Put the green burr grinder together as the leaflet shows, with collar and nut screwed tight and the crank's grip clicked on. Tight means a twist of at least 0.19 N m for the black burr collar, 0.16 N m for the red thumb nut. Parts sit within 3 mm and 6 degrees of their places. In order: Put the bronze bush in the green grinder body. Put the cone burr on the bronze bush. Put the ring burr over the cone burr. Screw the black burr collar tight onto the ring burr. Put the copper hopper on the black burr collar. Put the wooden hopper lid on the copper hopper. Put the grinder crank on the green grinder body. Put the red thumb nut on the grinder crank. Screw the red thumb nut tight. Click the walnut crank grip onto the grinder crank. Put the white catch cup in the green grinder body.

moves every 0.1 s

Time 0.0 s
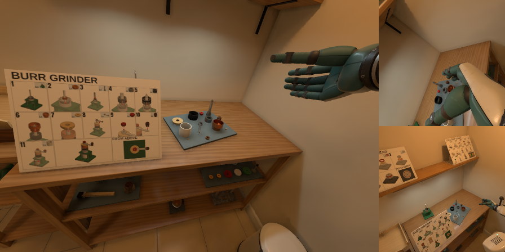C535 R561503325444523580582528549096t515488623i521606624m504606625r487607622l472604602e624512230 E474517

R499498499
Rm500498500
Ri498500500m500481499r500489501l500498501
Ri496500500m500456485r500458494l502476507
Ri495500500m502445462r502437467l506446496
Rm502459456r503449447l507439468
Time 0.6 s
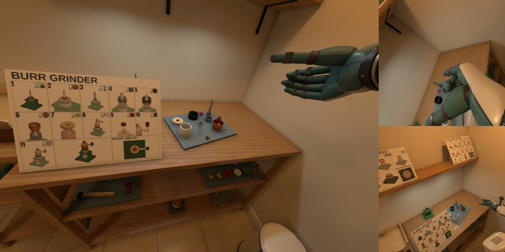C535 R561503325444523580582528549080t515488623i517606624m504562610r488563614l474577609e624512230 E474517

Ri498500500m502482469r502476456l505461455
Rl501489465
Rm500499493r500500496l500501483
Rt500501500i500499500r500501495
Rt500511501i500489501r500501496l501500497
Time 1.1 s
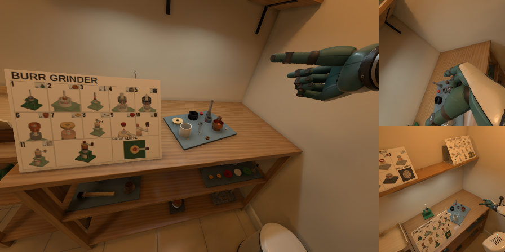C535 R561503325444523580582528549070t515489623i516604624m506544575r490540568l478539560e624512230 E474517

Rt500514501i500488501
Rt500514499i499485495
Rt500511493i500486488
Rt500513485i500486483
Rt500511485i501490488
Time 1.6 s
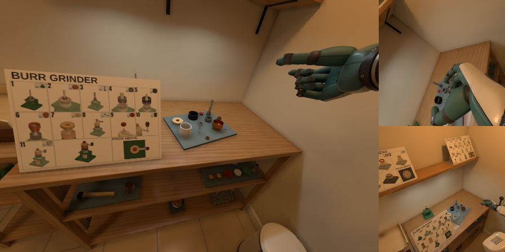C535 R561503325444523580582528549037t515510618i515580613m506544575r490540566l479539560e624512230 E474517

Rt501511489i501490494
Rt500506496i500498498m500500499
Rt501512496i501490497m500500497r500500498l500500498
Rt500503499i500497499m500500499r500500499l500500499
Rt501509497i502490497m500500498r500500498l500500498
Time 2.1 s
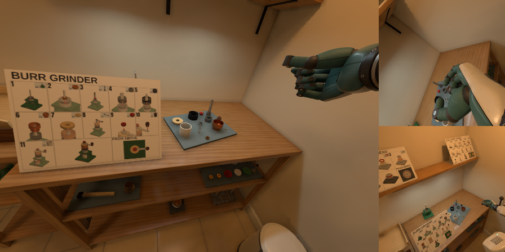C535 R561503325444523580582528549016t516524606i517568606m506543573r490540565l479539559e624512230 E474517

Rt501499501i500502502m500500502r500500501l500500501
Rt500501500i500497500m501500500r500501500l501500500
Rt500496501i499505502m500500502r500500501l500500501
hold
Rl500500501
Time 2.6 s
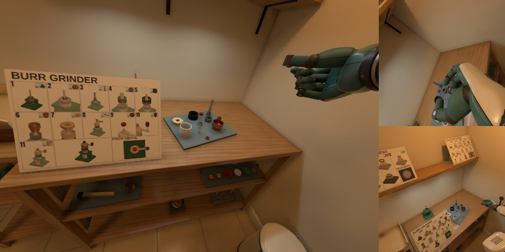C535 R561503325444523580582528549017t517524606i517569607m506543574r490540566l478539559e624512230 E474517

hold
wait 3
R498497497
R498496497
R498496497
hold
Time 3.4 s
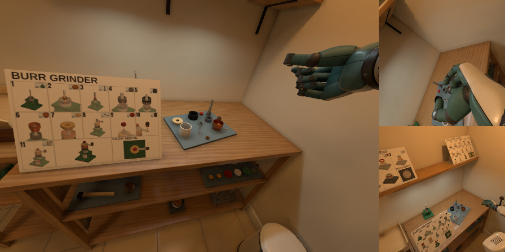C535 R560503324444523580582528549019t517523606i517571607m506543574r490540566l479539560e624511229 E474517

hold
hold
R499496498
R499492497e502498502
R499488497501500500500e503492502
R500484497e504487502
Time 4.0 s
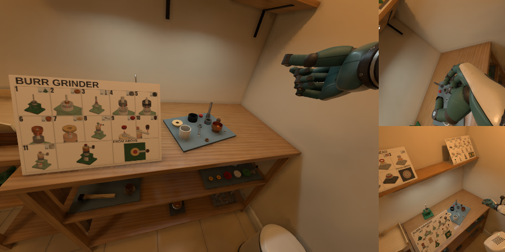C534 R560503325444522580582528550019t517523606i517571607m506543574r490540566l479539560e623512230 E474517

R500482497e504482501
R499478498e503476500
R499475498e502471498
R499472498e500468496
R499470498e499467494
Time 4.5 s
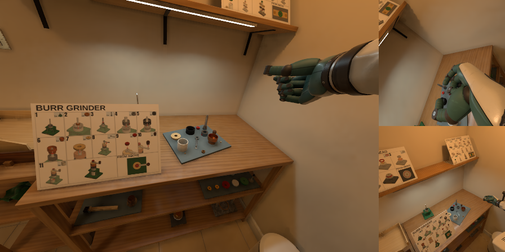C530 R556506333443522579582528551019t517523606i517571607m506543574r490540566l479539560e619512235 E474517

R499474498e501471497
R499476499e502473498
R499479499e503475500
R499478499e503474500
R498475499501500500500e502472498
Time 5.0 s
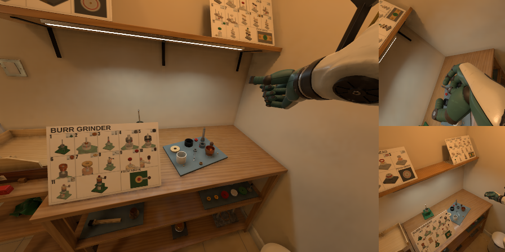C527 R552510340443522579581528551019t517523606i517571607m506543574r490540566l479539560e615511240 E474517

R498476499e501472498
R498477499500500500500e501474499
R498478499e502475500
R499477500e501474499
R499478499e501475499
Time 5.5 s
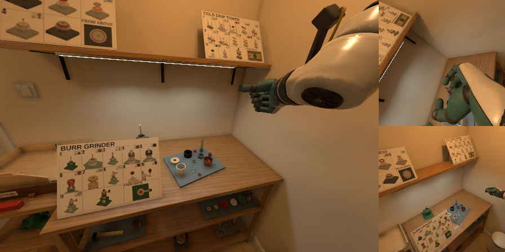C524 R548512346443522579581528551019t517523606i517571607m506543574r490540566l479539560e611507244 E474517

R498478499e501476500
R498476500e500475499
R498478500e501476500
R498478500e501477500
R499479500e501477500
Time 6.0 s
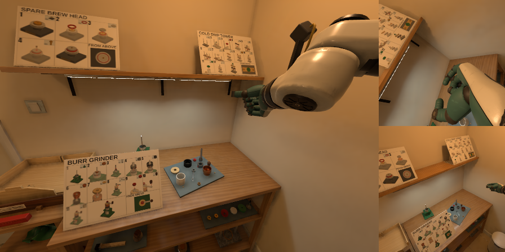C522 R545514352442522579581528551019t517523606i517571607m506543574r490540566l479539560e607507248 E474517

R498479500e501477501
R498477500e501476500
R498478500e501477501
R498478500499500500500e501477501
R498479500e502478502
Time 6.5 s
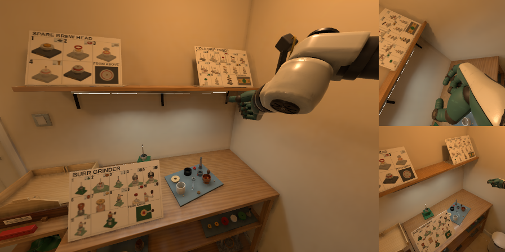C520 R543516356442522579581528551019t517523606i517571607m506543574r490540566l479539560e604504251 E474517

R498476501e501477501
R498478501e502478502
R498478500e502478502
R498477500e502477501
R498477500e501477501
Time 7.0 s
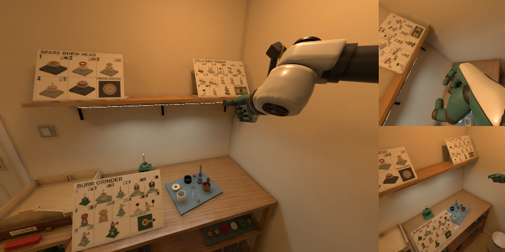C519 R541517360442522579581528551019t517523606i517571607m506543574r490540566l479539560e601503253 E474517

R497477501e502478502
R497478501e502479503
R498478501e503479502
R498480501e503480503
R498481500e504482504
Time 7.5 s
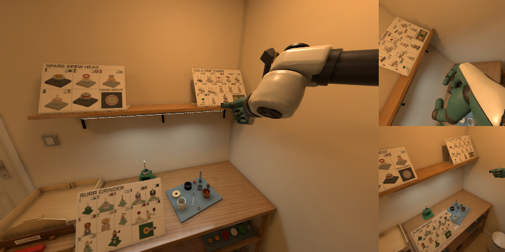C518 R540519362442522579581528551019t517523606i517571607m506543574r490540566l479539560e600503255 E474517

R498485500e505485504
R498489500e505490504
R498493501
hold
hold
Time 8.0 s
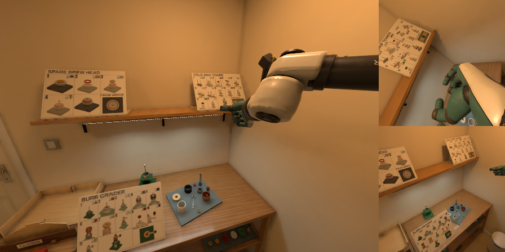C517 R540521363442523578581528551019t517523606i517571607m506543574r490540566l479539560e600503257 E474517

hold
hold
hold
hold
E504510
E515535
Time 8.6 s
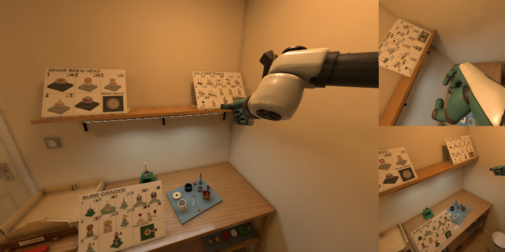C519 R541520362443523579581528551019t517523606i517571607m506543574r490540566l479539560e600502256 E474519

E528565
E537586
E537587
E528566
hold
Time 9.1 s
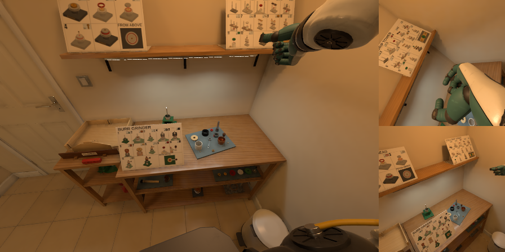C541 R563510358457522587589528537019t517523606i517571607m506543574r490540566l479539560e604492242 E484541

hold
hold
hold
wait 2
R497500501499500500500
R497504506499499504500
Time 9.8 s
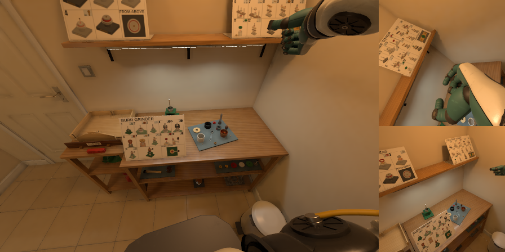C543 R565510357458523588589529535019t517523606i517571607m506543574r490540566l479539560e604492242 E485543

R497510513498497509500
R497519520497495516500
R496527526496494522500
R495537531495494528500
R494545534494494533500
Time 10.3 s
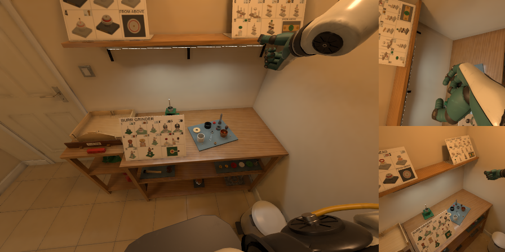C543 R564521367445512583572557540019t517523606i517571607m506543574r490540566l479539560e615506255 E485543

R493553535493494537500
R492555532492495538500
R493545523494498531500e513588532
R492533516495499522500e504574521
R490525511496499518500e500535510
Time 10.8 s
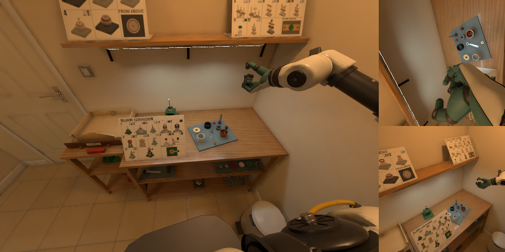C543 R560547381440486579523591534019t517523606i517571607m506543574r490540566l479539560e624547272 E485543

R492525510496500517500e499506504
R494530510496501519500e498513503
R495534511495502524500e499535504
R495541512494502527500e495561505
R493545511494504530500
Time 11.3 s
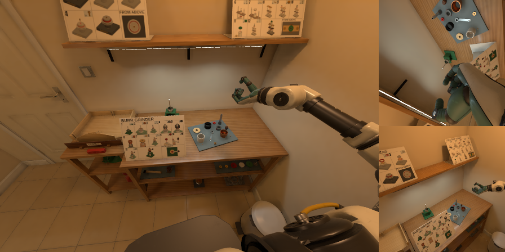C543 R559565387451470582484595525019t517523606i517571607m506543574r490540566l479539560e623561274 E485543

R490554510493505535500
R489555507493507538500
R488555504492509539500
R490552501492511539500
R492547499492513538500
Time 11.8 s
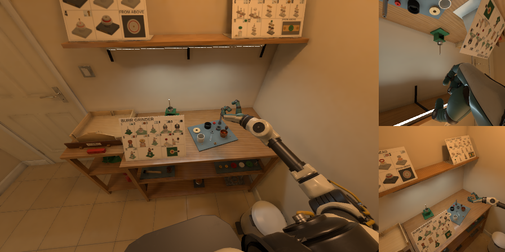C543 R556590390485461591434572521019t517523606i517571607m506543574r490540566l479539560e607601271 E485543

R494545497492515537500
R495543496492516537500
R497540496492517536500
R499537496492517535500
R500534496492518535500e454528487
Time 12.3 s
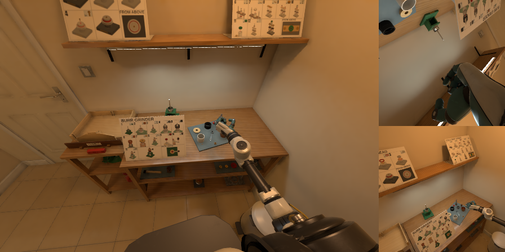C543 R557616389537485592410517540019t517523606i517571607m506543574r490540566l479539560e585623262 E485543

R502533496492519535500e454524490
R502531497491519534500e460517495
R503531499491519534500e465511500
R503529501490518534500
R503530503490518535500
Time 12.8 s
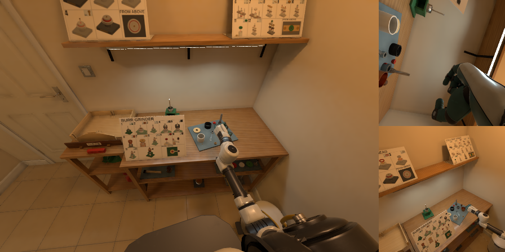C543 R561635388561532573431475568019t517523606i517571607m506543574r490540566l479539560e565631259 E485543

R501530505490518535500
R500529507490517535500
R499529509491517535500
R498528511491517535500
R497528512491518535500
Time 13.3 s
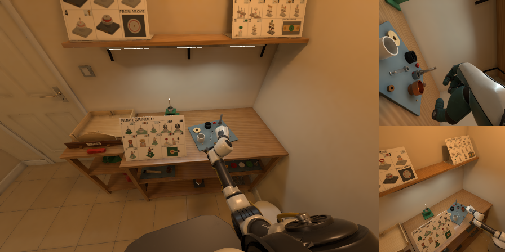C543 R560651391547574549474459587019t517523606i517571607m506543574r490540566l479539560e555630268 E485543

R497527513491518535500
R498528512492519535500
R499528511492520534500
R499527509492521532500
R499526508493521530500
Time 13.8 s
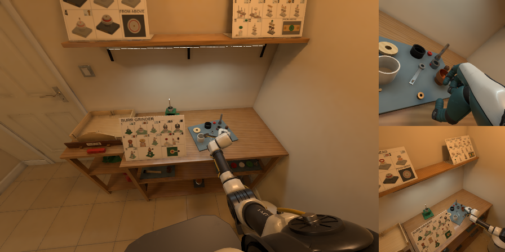C543 R558670397500597524534477591019t517523606i517571607m506543574r490540566l479539560e552625281 E485543

R499523505494520525500
R500520502495518521500
R500515500496514516500
R500511499497510512500
R500505499498506506500
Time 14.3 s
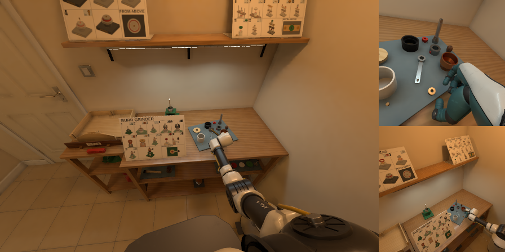C543 R557679398475595520560499580019t517523606i517571607m506543574r490540566l479539560e552621288 E485543

R500501499499503502500
hold
hold
R499499499
R497504503
R496510507
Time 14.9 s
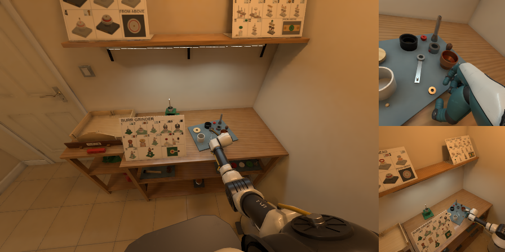C543 R557680398475595520562500579019t517523606i517571607m506543574r490540566l479539560e551620290 E485543

R495514510
R494516509
R495515507t500503499i500497499m500500499r500500499l500500499
R497513503t500501500i500499500m501500500r500501500l501500500
R499506501t500505499i500496499m500500499r500500499l500500499
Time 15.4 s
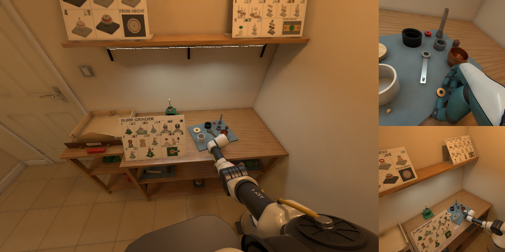C543 R555689403475595519561500579016t517525606i517569607m506543574r490540565l479539559e546613299 E485543

R499501499t500500501i500500501m500500501r500500501l500500501
Rt500503499i500496499m500500499r500500499l500500499
Rt500499501i500501501m500500501r500500501l500500501
hold
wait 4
R500499499
